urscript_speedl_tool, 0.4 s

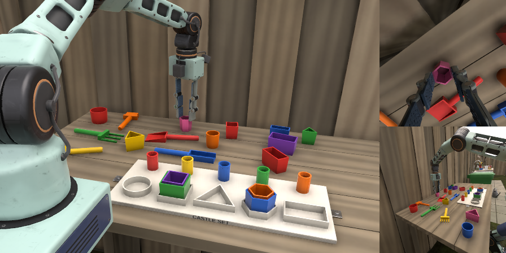R -8 380 1017, 0 100 0, 83 0 -56, 36. Base. Camera 1202, 0 39 92, 100 -1 0

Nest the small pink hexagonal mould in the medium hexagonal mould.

speedl(in_tool([-0.004, 0.006, -0.079, 0.00, 0.00, 0.00]), a=5)
rq_move(198)
set_base([0.000, 0.000, 0.000])
